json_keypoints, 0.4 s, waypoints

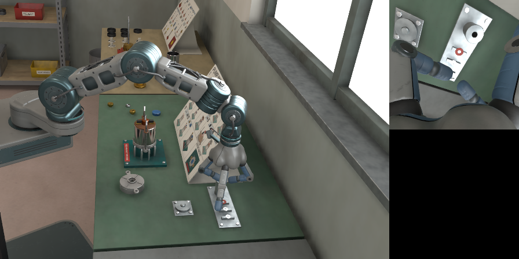R 447 -529 89, 0 0 -100, 67 -74 0, 17, tips 0 -16 125, 123 0 139, 0 20 124, -122 0 140. Base. Camera -338 -1310 919, 55 66 -50, 80 -60 8
{"arm": {"points": [447.2, -529.7, 208.7, 434.4, -515.5, 88.8, 459.3, -543.1, 88.7], "thumb": [0.0, -16.3, 124.6], "index": [123.2, 0.0, 138.9], "middle": [0.0, 19.9, 123.5], "ring": [-122.4, 0.0, 139.7]}, "base": [0.0, 0.0, 0.000]}

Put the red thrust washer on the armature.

{"arm": {"points": [460.3, -523.5, 177.5, 449.1, -510.4, 57.6, 471.4, -536.2, 57.5], "thumb": [0.0, -18.2, 127.7], "index": [124.0, 0.0, 137.1], "middle": [0.0, 19.6, 127.6], "ring": [-123.9, 0.0, 137.3]}}
